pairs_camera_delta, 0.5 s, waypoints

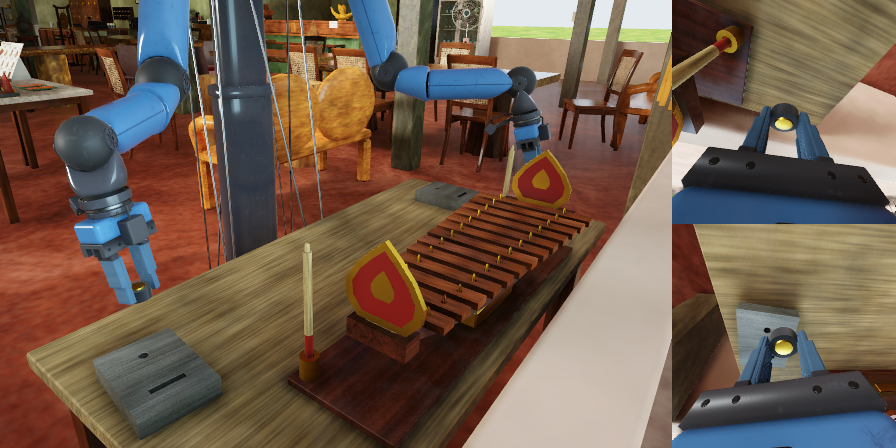R -299 97 731, 18 93 33, 43 -38 82, 37. L 499 -129 1206, 27 93 23, 50 -34 80, 37. Base. Camera 503, 1 -92 -40

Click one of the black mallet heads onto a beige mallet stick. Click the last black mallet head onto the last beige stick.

R: position x=+111 y=-80 z=-68 rotation rx=-1.7 ry=+5.7 rz=+1.3 grip=-10 | L: position x=-55 y=-90 z=-82 rotation rx=-1.6 ry=+6.3 rz=+1.7 grip=-37 | base forward=+0 left=+0 turn_left=+0.0
